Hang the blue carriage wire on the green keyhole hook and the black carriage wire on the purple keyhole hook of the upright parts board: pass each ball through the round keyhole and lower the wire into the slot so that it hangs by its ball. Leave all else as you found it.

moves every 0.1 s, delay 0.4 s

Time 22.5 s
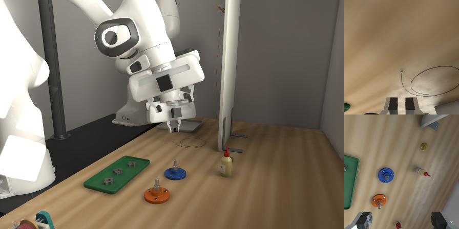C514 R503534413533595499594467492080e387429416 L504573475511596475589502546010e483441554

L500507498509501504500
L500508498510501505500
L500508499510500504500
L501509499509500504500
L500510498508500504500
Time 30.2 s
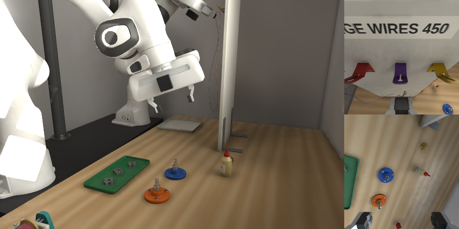C514 R503534413533595499594467492080e387429416 L540465479575557468460500408000e441430593

hold
hold
hold
hold
hold
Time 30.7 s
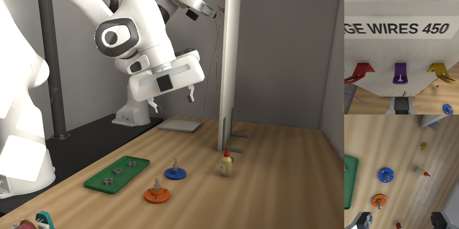C514 R503534413533595499594467492080e387429416 L540465479575557468460500408000e441430593

hold
hold
hold
hold
hold
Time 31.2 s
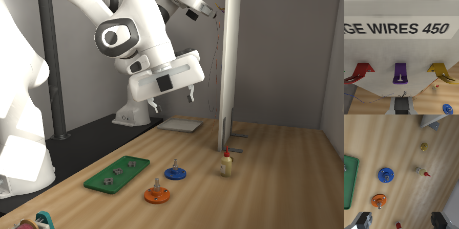C514 R503534413533595499594467492080e387429416 L540465479575557468460500408000e441430593

hold
hold
hold
hold
hold
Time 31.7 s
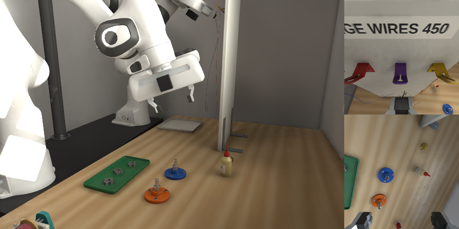C514 R503534413533595499594467492080e387429416 L540465479575557468460500408000e441430593

hold
hold
hold
hold
hold
